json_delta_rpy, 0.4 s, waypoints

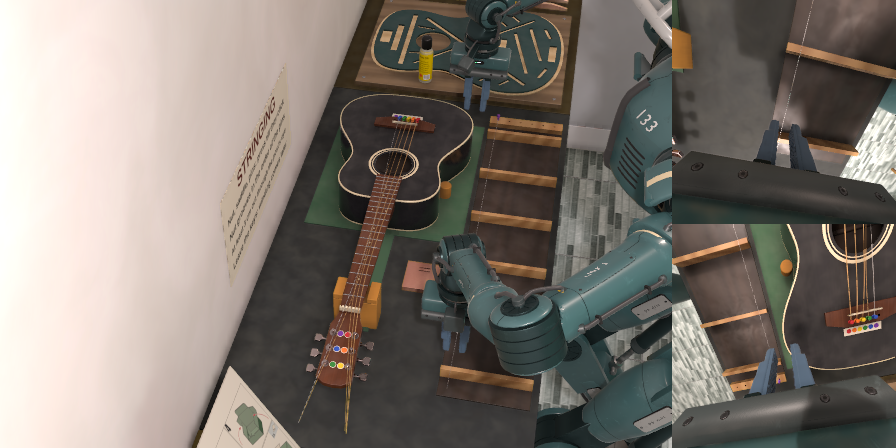R 403 -336 849, 2 7 -100, 100 -1 2, 20. L 363 211 758, -1 0 -100, -100 2 1, 16. Base. Camera 284 1339 2086, 17 -71 -69, -98 -22 -2

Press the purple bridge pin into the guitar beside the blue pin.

{"right": {"position": {"x": -34.3, "y": -92.9, "z": -18.4}, "rotation": {"roll": -3.0, "pitch": 0.1, "yaw": 0.0}}, "left": {"position": {"x": 0.0, "y": 0.2, "z": 0.3}}}
